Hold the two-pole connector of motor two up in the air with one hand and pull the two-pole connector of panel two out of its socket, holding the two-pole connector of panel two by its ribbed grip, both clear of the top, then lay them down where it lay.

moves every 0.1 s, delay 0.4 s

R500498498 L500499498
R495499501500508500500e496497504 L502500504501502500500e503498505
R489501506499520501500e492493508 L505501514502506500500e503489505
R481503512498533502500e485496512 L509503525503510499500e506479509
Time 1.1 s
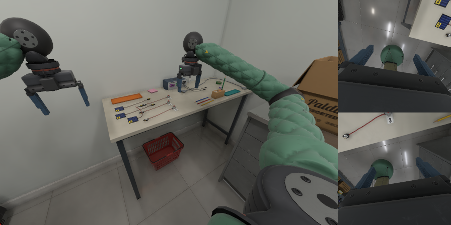C533 R526560399500600500585500552110e636559368 L408556338500600500585500552110e327555258

R476505516497544502500e479502516 L512506533504513499500e508474511
R472505517496550502500e476503518 L513506537505515499500e510472513
R472506518496554502500e476503517 L513507537505516499500e512473515
R472506518496556501500e476503516 L514507537505516499500e513482518
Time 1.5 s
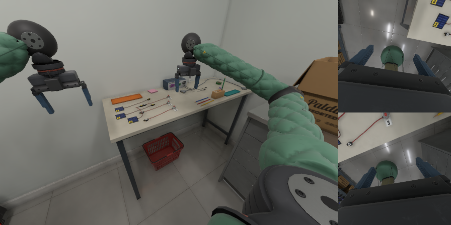C533 R523561401499600499594501535110e635557369 L409557343500600502588499547110e328552259

R473507517495556500460e475504516 L513507537505516499460
R473507517494554500460e476504516 L513508537505515499460
R472508518493555500460e476503515 L514509537506516498460
R473508518493555500460e475503514 L514511536506516498460
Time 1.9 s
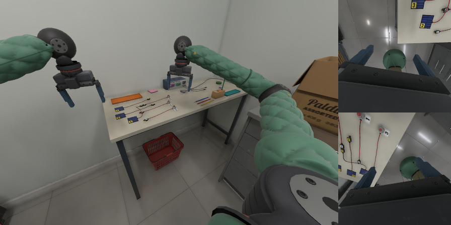C533 R512564409494600495592503462110e627557374 L414561358502600507596496527110e331541263

R473508518492556499460e475503514 L514511536505516499460
R473508518491556498476e475503513 L514511537505515499463
R474508517491554498500 L514511536505515499500
R474510516490554497500 L513512535505515499500
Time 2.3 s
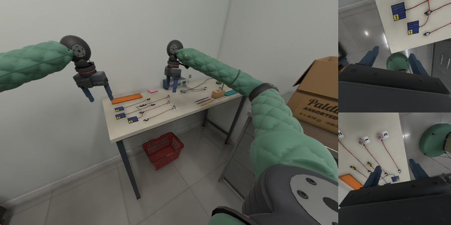C533 R501568416490599491538496408065e618558379 L420565374506599512600493504072e337540272

R474511517489555496500 L514512535506516499500
R473511517489555496500 L514513535506516499500
R473511516489554496500 L514513534505515499500
R474512516488554495500e474502510 L514513534505515499500e524513525
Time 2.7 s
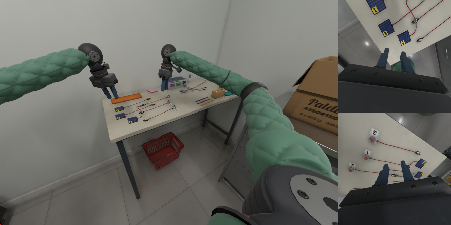C533 R490572424485598488460483410033e609558384 L425570390511598517598492482033e344545282

R474512515487553495500e472501511 L514514534505515499500e525513525
R474512515486553495500e471503510 L514515534505515499500e526516524
R473513514486550495500e482505505 L514516533505515499500e527518524
R474514514487545495500e471506509 L514516533506516499500e527517524
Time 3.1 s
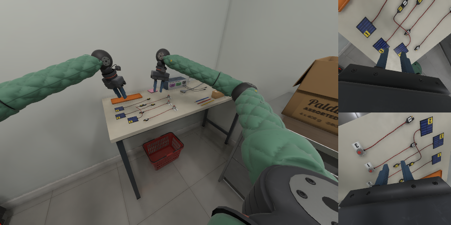C533 R478578431480597485408476470033e600560387 L431576405516597520591493460033e352551291

R474514513488538495500 L515518531505516499500e530518524
R475514511490529497500 L514516529505514499500e530516523
R477515509492522498500 L514517526505513499500e530517522
R481512507495514499500 L512513521504511499500e526515517
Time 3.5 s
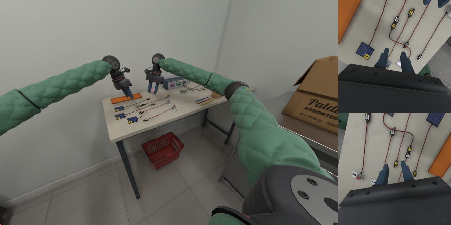C533 R467584438475595481412486545033e591559390 L437582420522595522580495440033e360554300

R486508504497507500500 L509509515503508499500e522510514
R492506501498503501500 L505506508502505500500
R496499500500501501500
L501498499501500500500
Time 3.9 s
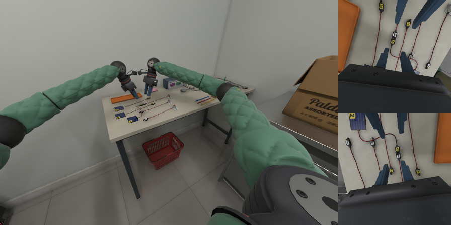C534 R457591443472593478436499577033e582562392 L442591432528593522565498424033e370561307

hold
hold
L500499498
R500498498
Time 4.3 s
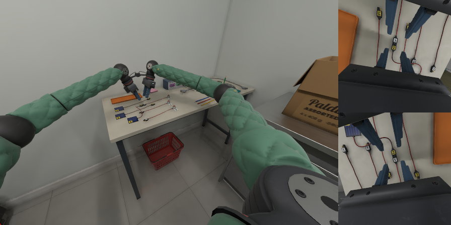C534 R454594444470593477439500580033e578563393 L444593436530593522561500420033e374562310

R500497497
R499496498
hold
hold
hold
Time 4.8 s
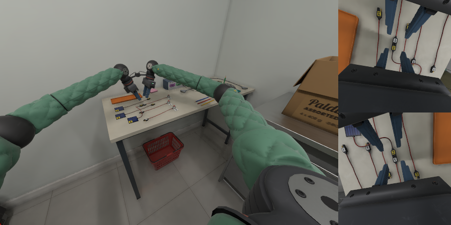C534 R454593444470593477439500580033e579563393 L444594436530593523561500421033e374562310

R497514496 L502513501
R494529494500499500500 L504527503500499500500
R494534494 L505533503
R495527496500499500500 L503526503
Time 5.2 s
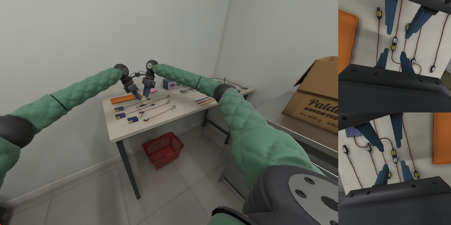C533 R454593444470593478439500580033e578563393 L444593436530593523561500421033e374562310

R497518496 L501518500
R499512496 L500511498
R500504498 L500504498
R500500499
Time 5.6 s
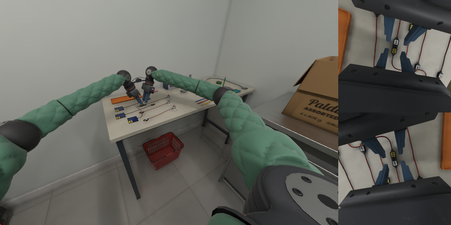C534 R452604442470593477439500579033e578567393 L446604438530593523561500421033e376568310

L500499499
hold
hold
hold
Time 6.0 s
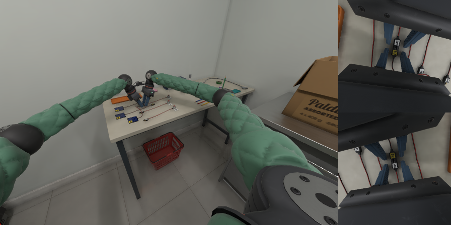C533 R452609442471593477438500579033e578570392 L446609438530593523561500421033e376571310

L500497498
L499496497e506500504
Le506500504
hold
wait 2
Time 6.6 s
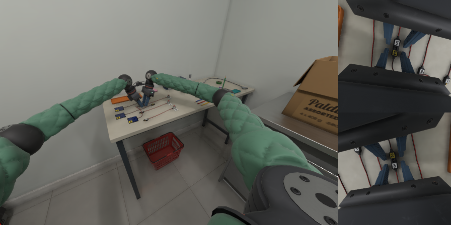C533 R452609442471593477438500579033e578570392 L446609438530593523561500421033e376571310

R500498499500500500466 L500497499500500500467
hold
hold
hold
hold
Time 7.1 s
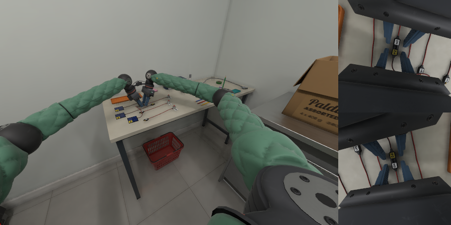C533 R452609442471593477438500579033e578570393 L446608437529593523561500421033e376570310

hold
R500497498 L501497498
R502491499 L503492499
R505484499 L505484499
R508477499 L508477499
R510472499 L511473499
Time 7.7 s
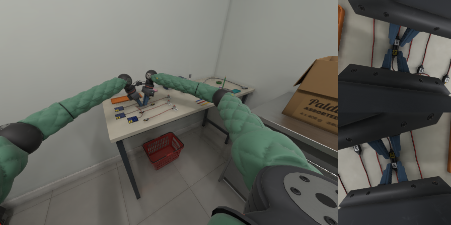C533 R452609442470593477438500579016e578570392 L446608438529593523561500421016e376570310

R511471499 L511471499
R510472500 L510471500e515488509
R508477500 L508477500e513490507
R505484499 L505484499e511495506
